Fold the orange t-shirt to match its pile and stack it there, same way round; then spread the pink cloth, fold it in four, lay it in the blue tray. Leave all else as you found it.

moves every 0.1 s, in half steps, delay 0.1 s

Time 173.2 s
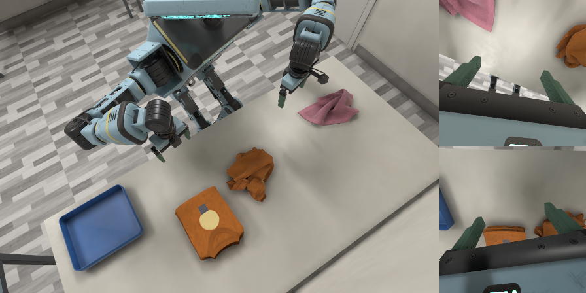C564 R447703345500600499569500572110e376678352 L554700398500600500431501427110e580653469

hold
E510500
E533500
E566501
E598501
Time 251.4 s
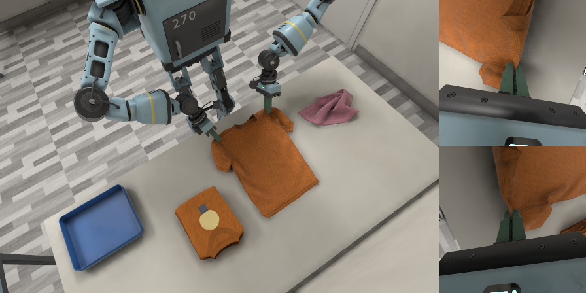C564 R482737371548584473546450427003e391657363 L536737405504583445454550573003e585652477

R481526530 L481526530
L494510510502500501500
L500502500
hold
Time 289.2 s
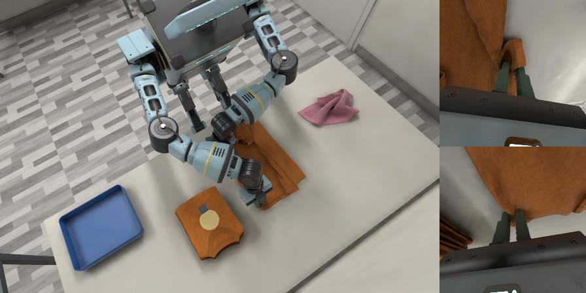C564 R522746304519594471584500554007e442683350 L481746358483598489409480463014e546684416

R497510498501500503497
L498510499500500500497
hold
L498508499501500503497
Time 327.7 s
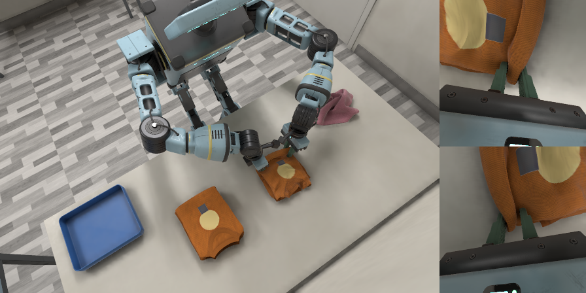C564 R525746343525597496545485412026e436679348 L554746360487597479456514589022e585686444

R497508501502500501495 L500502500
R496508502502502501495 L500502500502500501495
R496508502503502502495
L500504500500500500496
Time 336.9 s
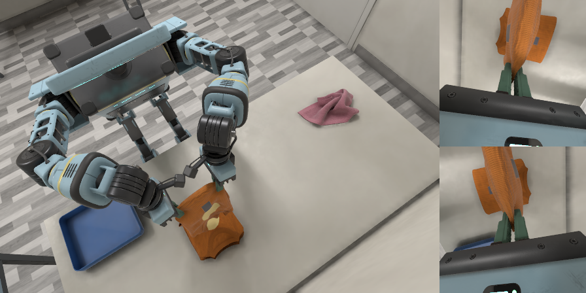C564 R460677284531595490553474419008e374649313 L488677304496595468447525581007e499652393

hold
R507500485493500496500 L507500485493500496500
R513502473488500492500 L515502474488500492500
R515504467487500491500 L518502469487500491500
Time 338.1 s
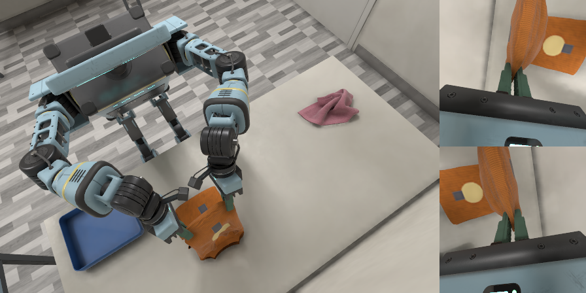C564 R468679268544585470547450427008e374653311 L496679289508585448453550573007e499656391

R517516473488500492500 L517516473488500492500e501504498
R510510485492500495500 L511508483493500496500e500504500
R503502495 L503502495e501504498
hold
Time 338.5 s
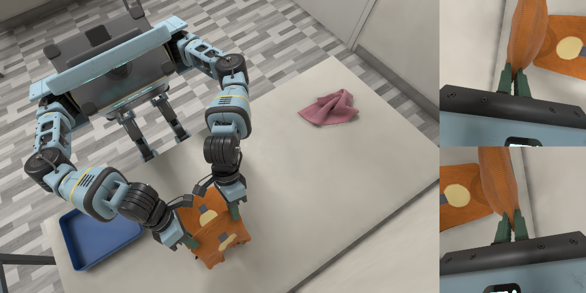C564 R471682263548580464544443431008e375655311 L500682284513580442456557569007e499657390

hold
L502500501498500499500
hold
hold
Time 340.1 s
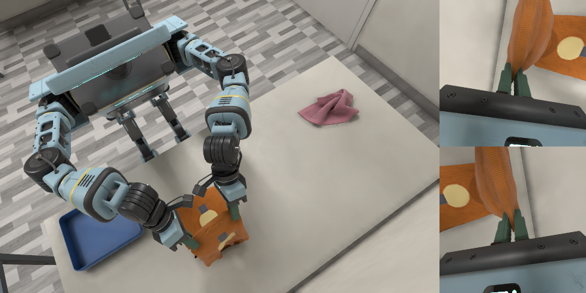C564 R471682263548580464544443431008e375655310 L500682284513580441456558569007e500658390

R496516507498500499500 L497516505
R494534513 L494534513498500499500
R492540516497500498500 L494540517497500498500
R490534520 L491536518
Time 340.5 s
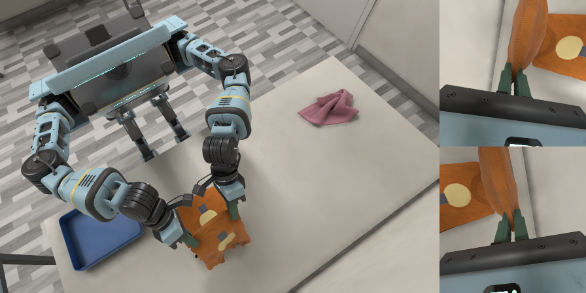C564 R470686265548580464544442431008e372657309 L499686285513580441456558569006e502659392

R486532522497500498500 L486532522497500498500
R483532522 L485530524
R483530522498500499500 L486532525498500499500
R483530522498500499500 L485532524497502501500e521506523
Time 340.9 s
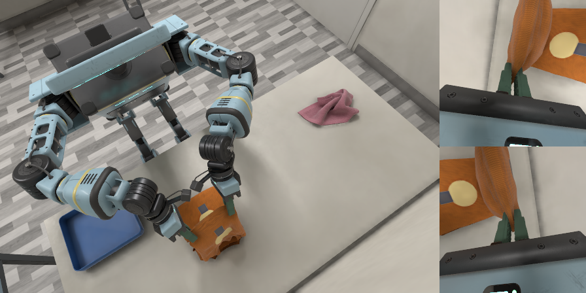C564 R468694269549578462543440433008e366658306 L496693290515578439457560567006e508662396

R484530525497500498500 L484530525
R484530525e477498495 L485528526498500499500
R484530525 L484530525
R484528525 L484530525
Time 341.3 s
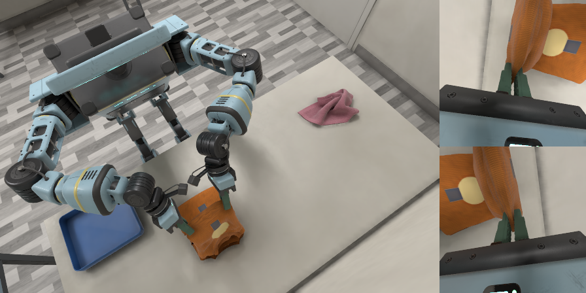C564 R464700275550577460542438434008e360659304 L493700295514577438457561566006e512664401

R482530524 L485530526
R483530522 L485530526
R484530525 L485532524
R484530525 L485532524
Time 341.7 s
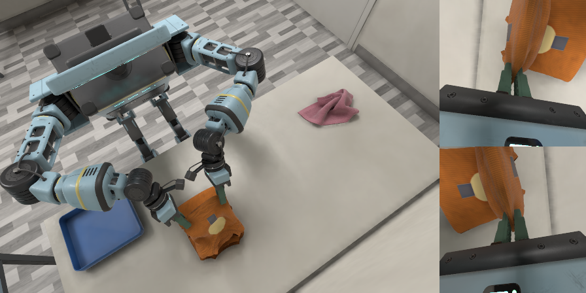C564 R461707280550577460542438434008e357660303 L489707301515577438457562566006e515666404

R483532522 L486532525e508506510
R484532521 L488532523
R487532520 L486532522
R487534520 L486534522
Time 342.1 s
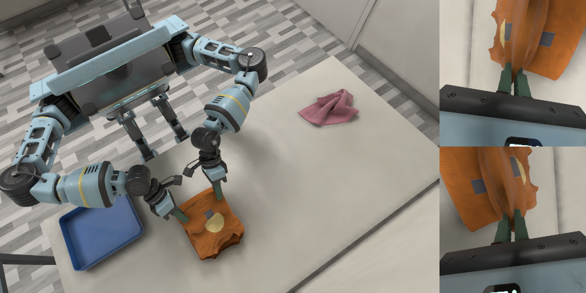C564 R457714285550577460542438434008e354662302 L486714306515577438457562566006e517668406

R486536522e497506498 L489536521
R485532519 L488534518
R491518511 L492518512
R496508502 L497506505
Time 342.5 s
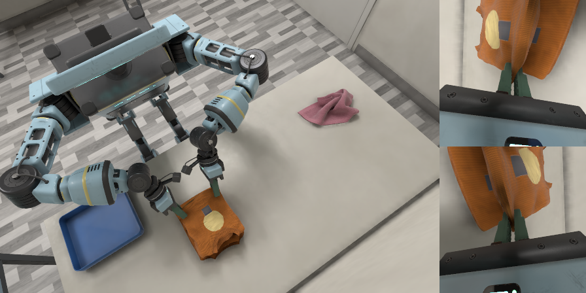C564 R455721290550577460542438434008e352664301 L483722310515577438457562566006e518672407

hold
hold
hold
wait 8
R495506504 L498508506498500499500
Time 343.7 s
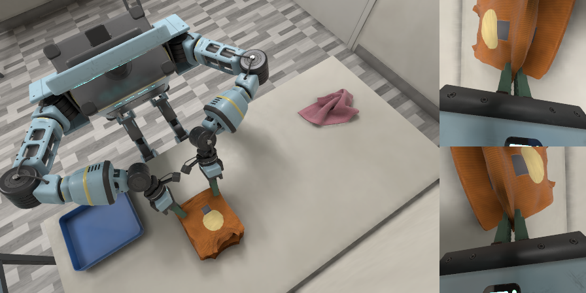C564 R454722290550577461542438434008e352664301 L483722311515577438457562566006e518672408

R492514509498500499500 L495514511
R490518512497502498500 L493518515497500498500
R490518512 L493518515
R491518511497500498500 L495518516497500498500
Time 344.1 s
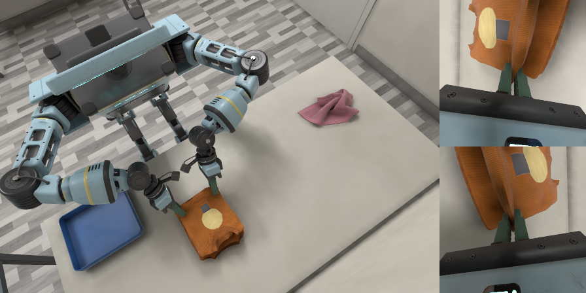C564 R453725292551576460542437434008e352666301 L482725312515576437458563565006e519673408

R491516511 L496516514
R494510506497500501500 L497510508
hold
hold
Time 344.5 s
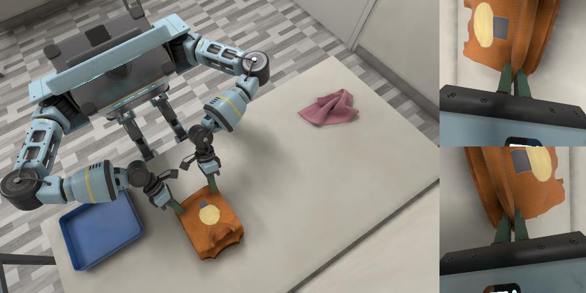C564 R451728294551575458541436435008e351668300 L480728315516575436459564564006e520676409

R498500499
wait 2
R495500504500500500522 L498498506500500500523
R492498509 L495498511
R491496511 L491496513
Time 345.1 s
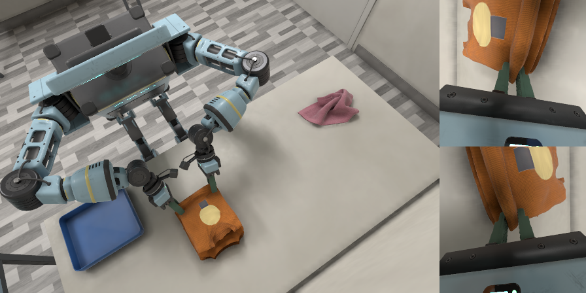C564 R451728295551575458541436436026e350667300 L480728316516575436458564565021e520676410

R491498513 L492494512
R491496513 L492494512e499488502
R492496512 L491496513
R492496512 L490496512
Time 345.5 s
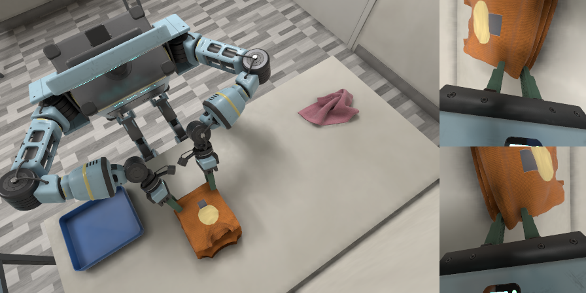C564 R449727298551575458541436436030e349667300 L478727319516575436459564564029e520674411

R494496513 L492496512
R493496515 L492496512
R492496512 L492498512
R496498507
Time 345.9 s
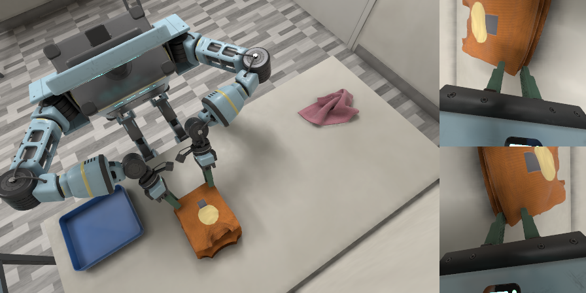C564 R447726300551575458541436435030e348667300 L477726322516575436459564564029e521674412

hold
L500500500
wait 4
L498500499
hold
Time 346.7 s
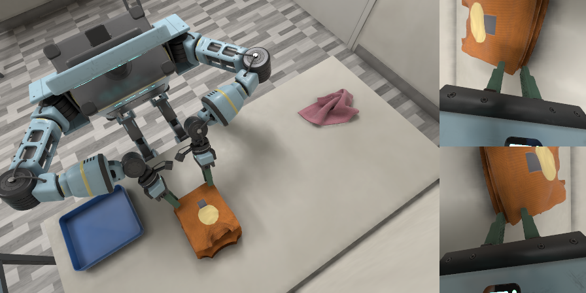C564 R447726301551575458541436435030e348666300 L476726322516575436459564564029e521674412

hold
hold
R496496502502500501520 L500496504503500499520
R480478513510500507500e487474506 L495476523511500505500
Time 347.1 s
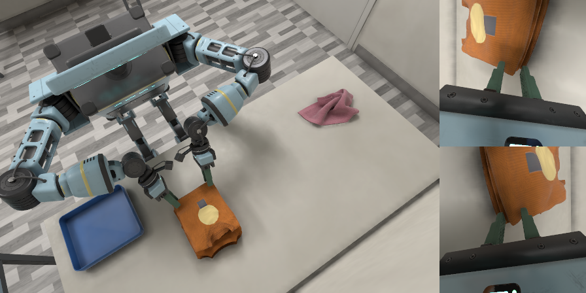C564 R447726301551575458541436435030e348666300 L476726322516575436459564565031e521674412

R462458525519500515500 L492458545520498513500
R452454526521496519500 L500458555524496515500
R450462518519492519500 L510466551522492514500
R451474506513488520500 L518476545520484513500
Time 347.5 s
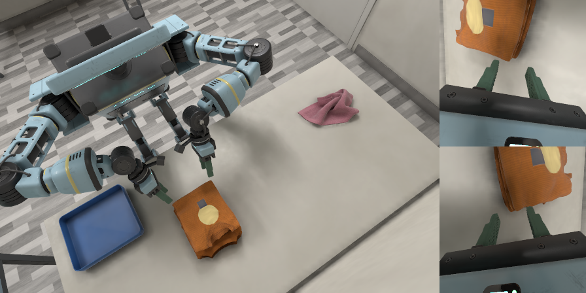C564 R438718306543585470549450429050e343660302 L476718332510584447452551572049e522668416

R451480499510486521500 L523484541520480513500
R450482496509484523500 L527488539518478512500
R449482493508482522500e472488506 L529488540518478512500e508486529
R447484494508482522500e472490506 L529488543518478512500
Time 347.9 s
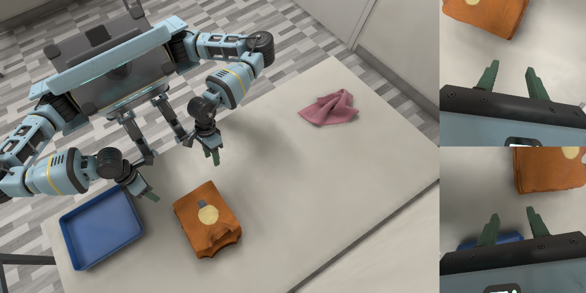C564 R427713306532593481563464431050e335657303 L481715341508592461437535570049e524665422

R447482494508484522500e475492505 L529488543518478512500
R447482494509484523500e478494505 L531488541517480511500
R451482495509484520500e482494505 L527488539517480511500
R471488498504490512500 L515494524
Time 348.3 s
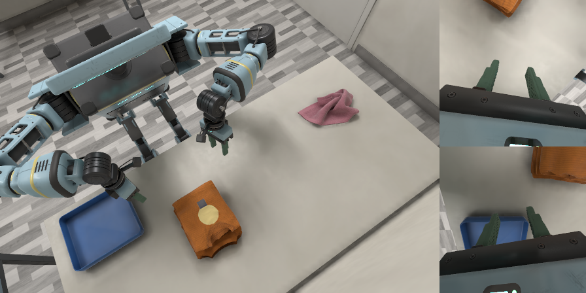C564 R415710305518598490576480439050e329655304 L487712350505597475424520562049e525663428

L506498509503496502500
R500502500502500501500
hold
R500500500
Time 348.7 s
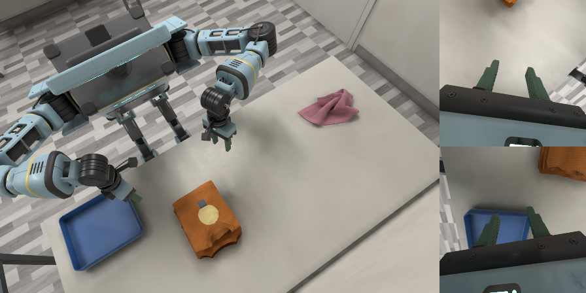C564 R413709304515599493579484440050e328655304 L489711353503598478421516559049e526663431

E501500
E516498
E545494
E579488
E609484
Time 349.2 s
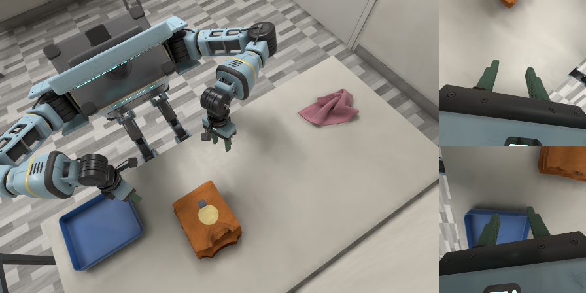C564 R413709304515599493579484440050e328655304 L489711353504598478421516560049e526663431

E629481
E635481
E626482
E602485
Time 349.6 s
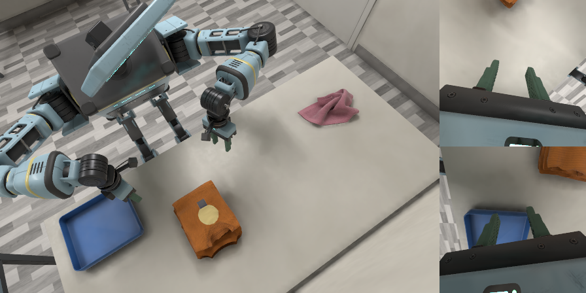C564 R413709304515599493579484440050e328655304 L489711353504598478421516560049e526663431

E568490
hold
hold
hold
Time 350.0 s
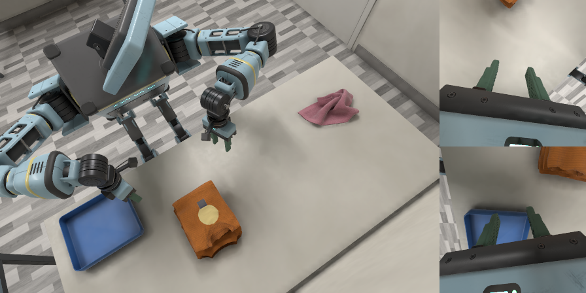C564 R413709305515599493579484440050e328655304 L489711353504598478421516560049e526663431

hold
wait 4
B500501500
B500504500
B500507500
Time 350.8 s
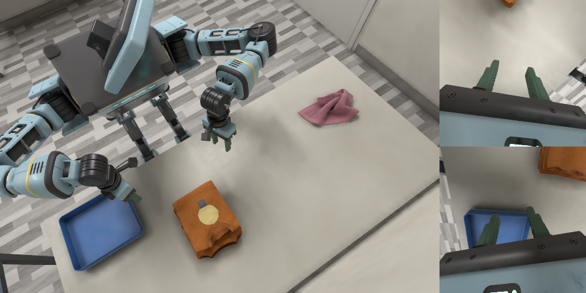C564 R413709305515599493579484440050e328655304 L489711353504598478421516560049e526663431

B500509500
B500510500
B500512500
B500514500
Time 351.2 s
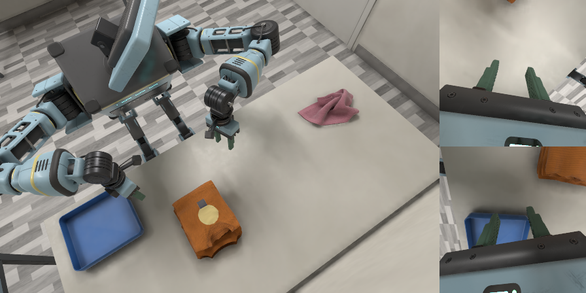C564 R416709307515599493579484440050e331655306 L492711355504598478421516560049e529663433

B500516500
B500518500
B500520500
B500522500
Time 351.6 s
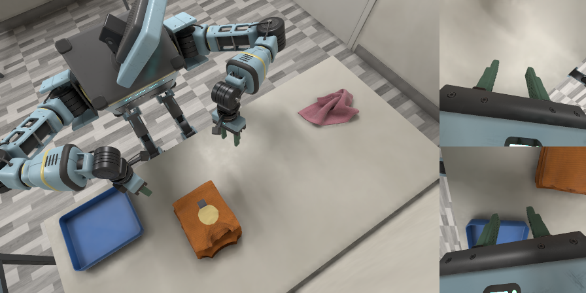C564 R422709310515599493579484440050e337655310 L498711358504598478421516560049e535663436

B500523500
B500525500
B500527500
B500528501
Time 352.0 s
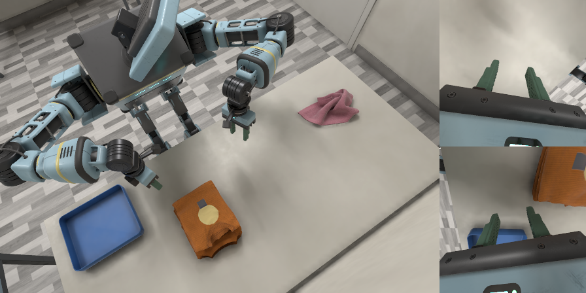C564 R430709316515599493579484440050e346655316 L506711364504598478421516560049e543663442

B500529501
B501531500
B501532500
B500533500
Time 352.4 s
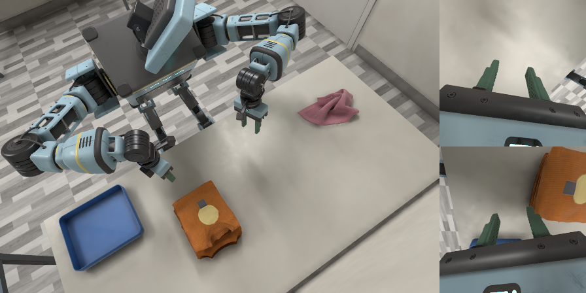C564 R442709323515599493579484440050e357655323 L517711371504598478421516559049e555663449

L500500500 B500534500
B500535500
B500536500
B500537500
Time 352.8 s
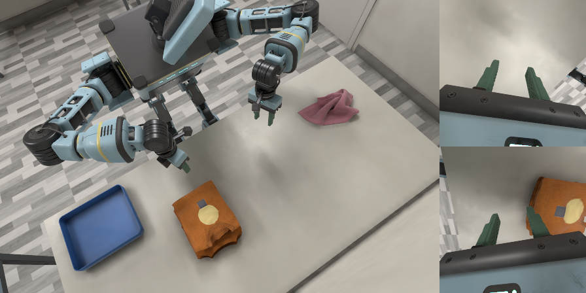C564 R454709331515599493579484440050e370655331 L530711379504598478421516559049e567663457

B500538500
B500539500
B500539500
B500539501
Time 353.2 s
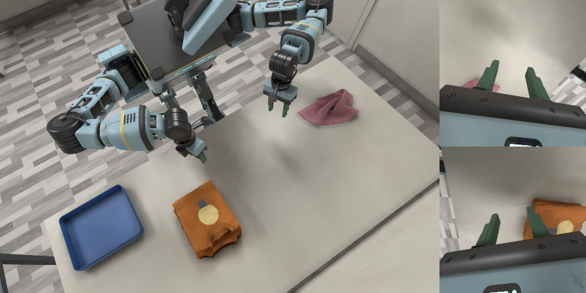C564 R468709340515599493579484440050e384655340 L544711388504598478421516559049e581663466

B500540501
B501540500
B501540500
B500540500
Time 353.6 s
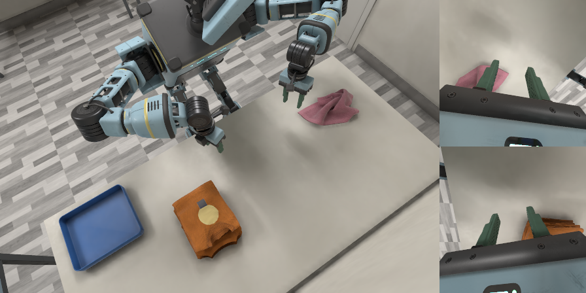C564 R484709350515599493579484441050e399655349 L559711398504597478421516559049e596663476

B500540500
B500539500
B500539500
B500539500
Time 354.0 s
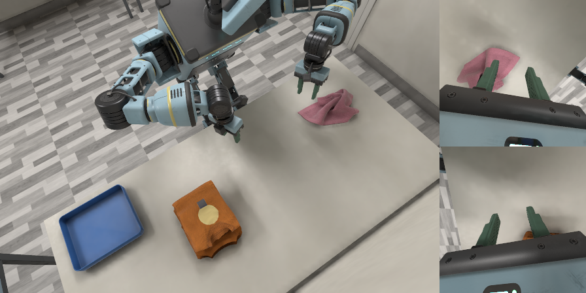C564 R499709359515599493579484441050e414655359 L574711408504597478421516559049e611663486

B500538500
B500537500
B500537500
B500536501
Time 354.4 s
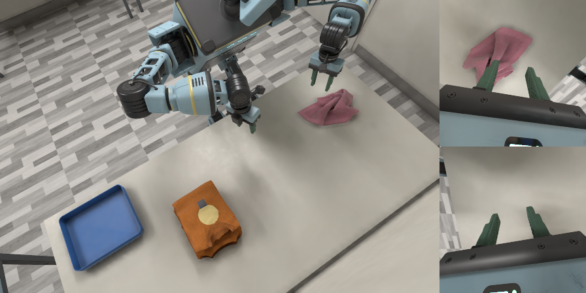C564 R513709369515599493579484441050e428655368 L588711417504598478421516559049e625663495

B500535501
B500534500
B501533500
B501532500
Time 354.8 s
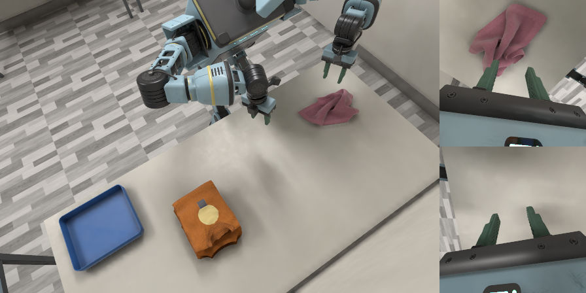C564 R526709377515599493579484441050e441655377 L602711425504598478421516559049e638663504

B500530500
B500529500
B500528500
B500526500
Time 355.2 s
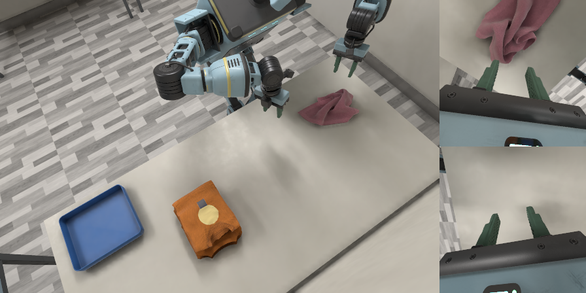C564 R538709384515599493579484441050e453655384 L613711433504598478421516559049e650663511

B500524500
B500522500
B500521500
B500519500
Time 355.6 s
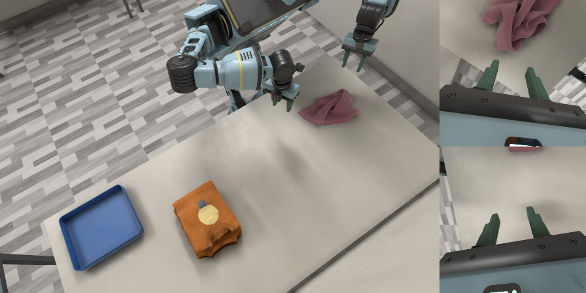C564 R547709390515599493579484441050e462655390 L622711439504598478421516559049e659663517

B500517500
B500516500
B500514500
B500511500
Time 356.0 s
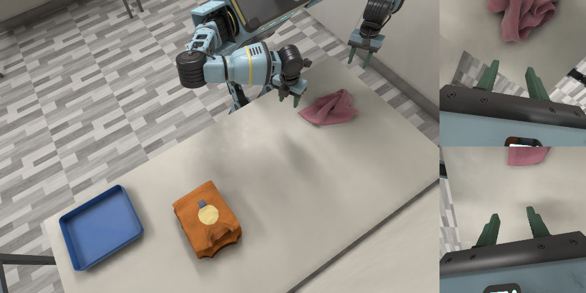C564 R553709395515599493579484441050e469655394 L629711443504598478421516559049e666663521

B500509500
B500508500
B500506500
B500503501
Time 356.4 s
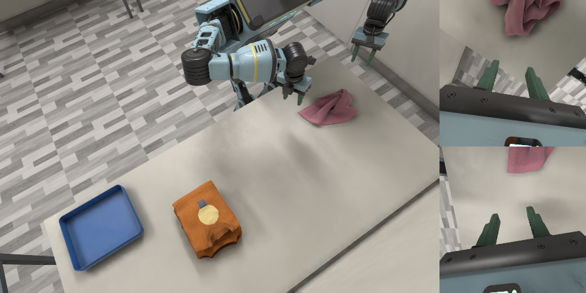C564 R557709397515599493579484441050e472655396 L632711445504598478421516559049e669663524

hold
hold
hold
hold
